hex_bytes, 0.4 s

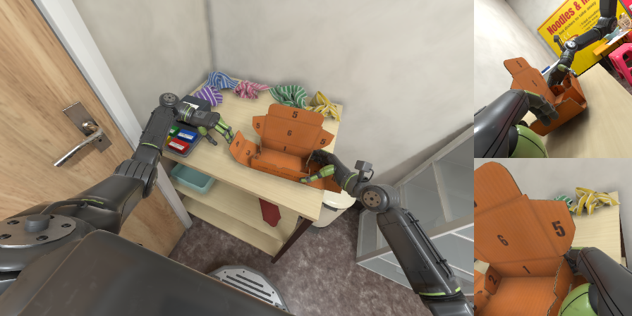R 233 501 371, -80 50 33, 37 -1 93, 96, tips 13 -14 121, 20 114 119, 5 110 124, -11 111 120, -26 105 101. L -57 489 474, 53 83 -16, -79 55 26, 57, tips 15 -10 125, 24 -82 126, 6 -81 125, -10 -41 66, -21 -39 60. Base. Camera 1334, 0 78 63, 100 0 0

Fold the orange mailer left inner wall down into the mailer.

8008008008008008000007F48048028008008008008008008008008008037FC80E8067A98A85AB8148038A280180380180084D800800828800800800800800800800800800800
